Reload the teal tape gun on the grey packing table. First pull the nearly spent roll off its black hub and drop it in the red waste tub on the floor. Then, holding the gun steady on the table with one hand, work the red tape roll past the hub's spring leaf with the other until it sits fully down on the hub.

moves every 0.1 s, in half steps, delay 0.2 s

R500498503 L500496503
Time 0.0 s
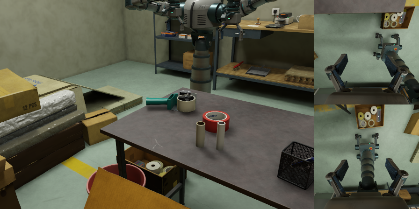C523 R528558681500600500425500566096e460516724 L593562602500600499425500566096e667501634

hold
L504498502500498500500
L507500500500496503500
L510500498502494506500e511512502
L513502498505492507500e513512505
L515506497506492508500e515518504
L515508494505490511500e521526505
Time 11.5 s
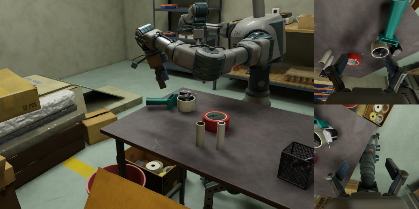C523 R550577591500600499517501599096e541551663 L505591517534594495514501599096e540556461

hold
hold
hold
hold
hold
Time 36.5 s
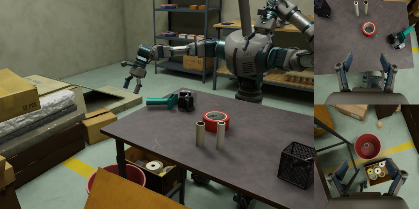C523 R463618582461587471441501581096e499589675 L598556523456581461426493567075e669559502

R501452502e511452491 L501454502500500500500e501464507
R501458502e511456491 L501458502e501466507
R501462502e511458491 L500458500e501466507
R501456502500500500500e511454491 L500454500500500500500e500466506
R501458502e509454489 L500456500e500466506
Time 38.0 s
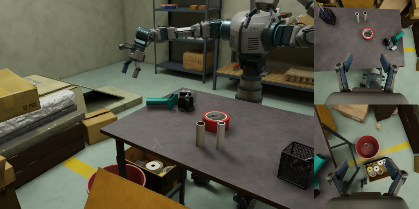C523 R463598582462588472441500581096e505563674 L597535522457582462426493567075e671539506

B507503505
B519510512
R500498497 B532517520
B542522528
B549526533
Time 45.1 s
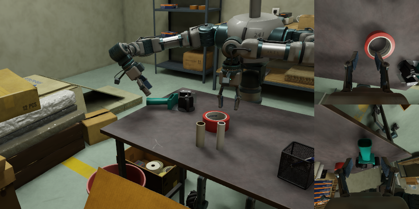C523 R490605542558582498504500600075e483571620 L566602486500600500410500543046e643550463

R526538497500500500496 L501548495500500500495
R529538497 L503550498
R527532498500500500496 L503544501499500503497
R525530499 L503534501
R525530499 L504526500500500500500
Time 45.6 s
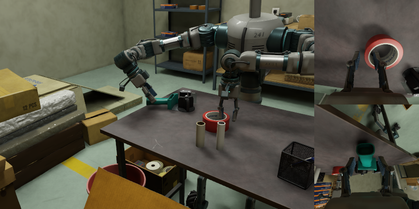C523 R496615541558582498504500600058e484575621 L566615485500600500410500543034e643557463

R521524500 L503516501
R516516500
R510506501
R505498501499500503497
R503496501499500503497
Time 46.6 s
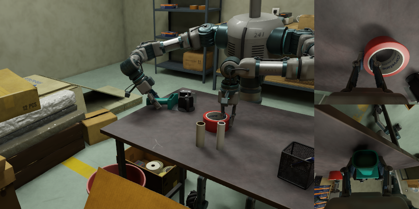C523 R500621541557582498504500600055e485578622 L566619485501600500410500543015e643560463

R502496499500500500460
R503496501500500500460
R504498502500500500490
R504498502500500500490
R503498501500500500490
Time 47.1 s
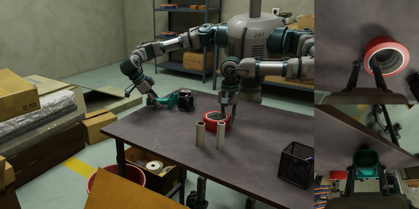C523 R500621541557582498504500600036e485578622 L566619485500600500410500543015e643560463

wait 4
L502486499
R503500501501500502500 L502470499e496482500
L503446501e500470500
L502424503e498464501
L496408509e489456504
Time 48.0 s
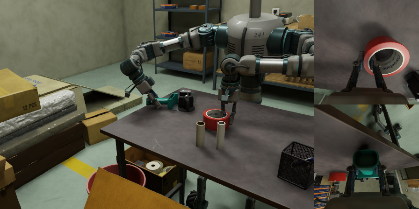C523 R500621541557582498504500600036e485578622 L566613484501600500410501543015e643556463

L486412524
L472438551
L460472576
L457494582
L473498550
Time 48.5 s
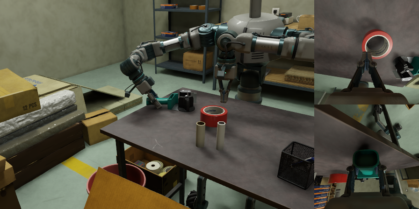C523 R500621541557582498504500600036e485578622 L560596495500600500410500543000e634547466

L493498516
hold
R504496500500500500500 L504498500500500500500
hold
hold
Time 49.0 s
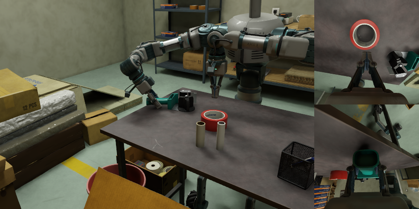C523 R500621541557582498504500600036e485578622 L557596501501600500410501543000e628547468

R503496501
hold
L502498499500500500532
L505502493
L513508483501500502538
L523518468
L529526454501500502521
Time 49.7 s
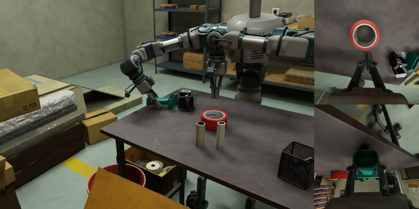C523 R500621541557582498504500600036e485578622 L557597500501600500410501543014e630548467

L532532447
L532536452500500500497
L522542466
L512546484498500501493
L505546497
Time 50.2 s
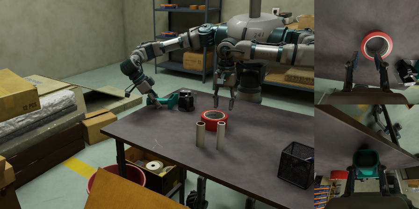C523 R500621541557582498504500600036e485578622 L564605488500600501410500543041e640554464

L504542500
L503536501500500500497e494514501
L503528501
L503514501
L503504501
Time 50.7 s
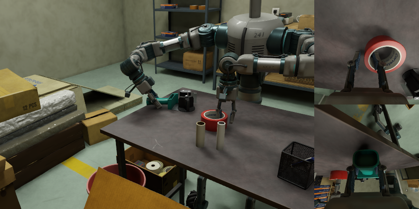C523 R500621541557582498504500600036e484578622 L565617487500600500410500543034e641559463

hold
L503496501500500500466
L503496501
hold
hold
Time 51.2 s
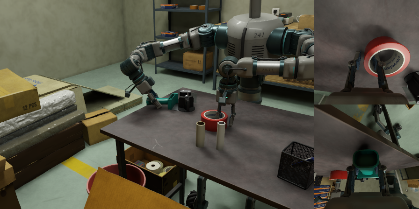C523 R500621541557582498504500600036e484578622 L565619487500600500410500543018e641559463

hold
hold
R502498499 L503486501
R502498499501500502500 L503472501
L500448500
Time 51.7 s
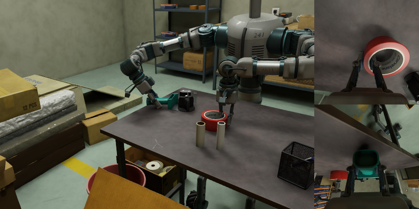C523 R500621541557582498504500600036e484578622 L565618487500600500410500543015e641559463

L501428502
L498412508
L492412518
L475436544e460464514
L462466570
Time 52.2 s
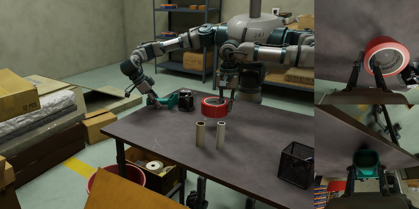C523 R500621541557582498504500600036e484578621 L564600489500600500410500543015e639550464

L456488583
L453496587
L453500587
L455500586499500503500
L456500583e433498541
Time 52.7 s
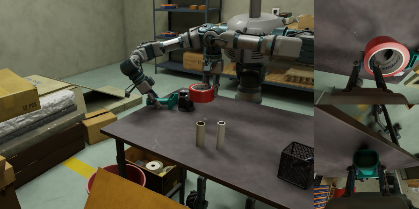C523 R500621541557582498504500600036e485578621 L551596510501600500410501543015e620547472

L459502577e437496543
L468512560e453506534
R503498501 L480520541e469516522
L493524520e484516512
L500522507
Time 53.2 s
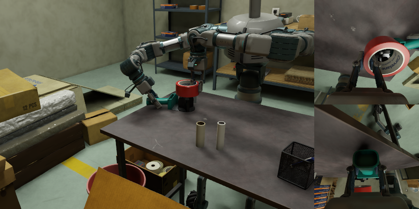C523 R500621541557582498504500600036e484578621 L541599528501600500410501543015e605547481

L503510501
hold
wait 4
L502496499
hold
hold
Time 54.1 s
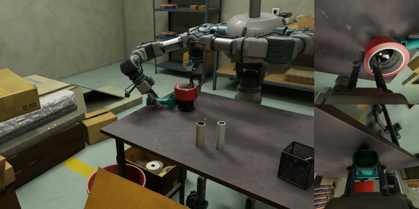C523 R500621541557582498504500600036e485578621 L541603529500600500410500543015e605549482

hold
L505500501
L506506503
L506514503
L505516501
L503516501
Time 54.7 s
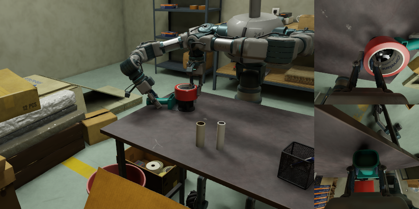C523 R500621541557582498504500600036e485578621 L541604529500600500410500543015e605550482

L502516499501500502500
L501518502
L502524499
L500524500
L502520499
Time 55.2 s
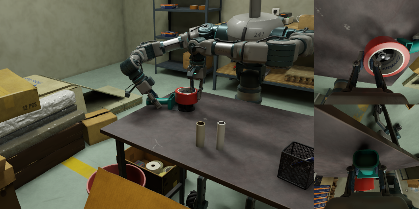C523 R500621541557582498504500600036e485578621 L541609529499600500410499543015e605553481

L503518501
L503518501
L502518499
L502514499
L502512499
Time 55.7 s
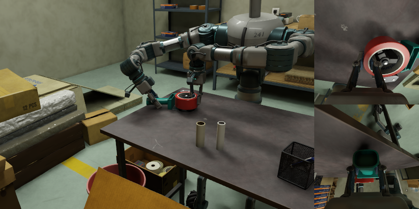C523 R500621541557582498504500600036e485578621 L541615529500600500410500543015e605556481

L503510501
L503510501
L502510499
L502512499
hold
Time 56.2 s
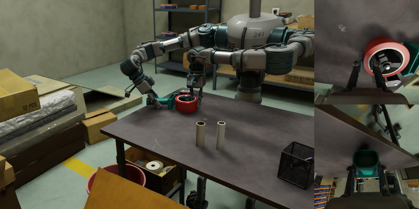C523 R500621541557582498504500600036e485578621 L541617529500600501410500543015e605558481

hold
L502506499498500501510
L502498499498500501509
L501492502
R503498501501500502526 L503488501
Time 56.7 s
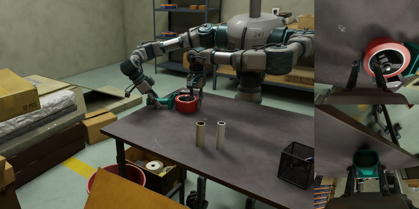C523 R500621541557582498504500600036e485578621 L541618529500600500410500543024e605558481

L503484501
L503474501
L503454501e498472501
L503438501
R497488502 L506432499
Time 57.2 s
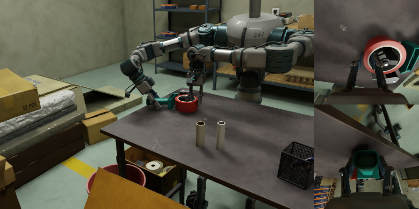C523 R500621541557582498504500600062e484578621 L541612529499600500410499543024e605554481

R489476502 L512432497500500500508
R479458503 L534438487
R471440505500500500506 L557444479501500497516
R476420511 L574450472
R491410521500500500512 L579452469500500500508
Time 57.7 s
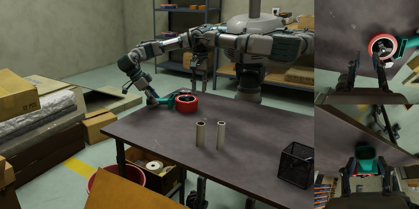C523 R495613541557582498504500600062e484575621 L547596526499600500410499543040e611546478

R503414526 L574456472e563478469
R510426526 L565462477e553480476
R511448519 L548472484
R509470511 L531486489
R505484504 L513492495501500497500
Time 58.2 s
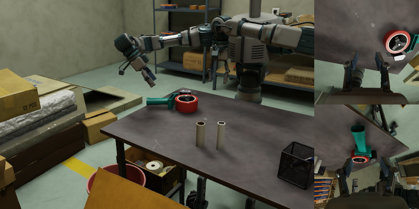C523 R495594547556583497504500600074e483568625 L565585520499600500410499543048e627540470

L504496500501500497503
R501496502
L503498501
hold
hold
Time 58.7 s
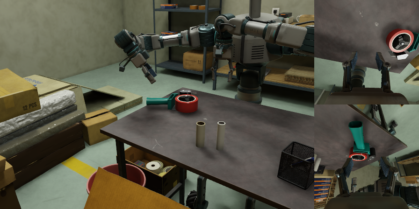C523 R495592548557582498504500600074e483567625 L566585519500600500410500543051e628540469

hold
hold
hold
hold
hold
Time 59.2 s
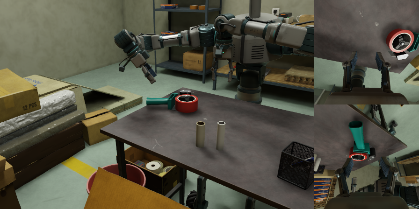C523 R495592548557582498504500600074e483567625 L566585519500600500410500543051e628540469

hold
hold
hold
hold
hold
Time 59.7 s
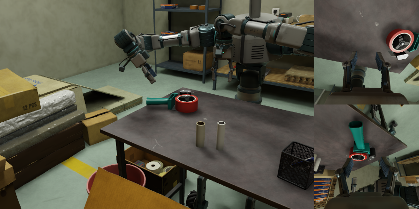C523 R495592548557582498504500600074e483567625 L566585519500600500410500543051e628540469

done
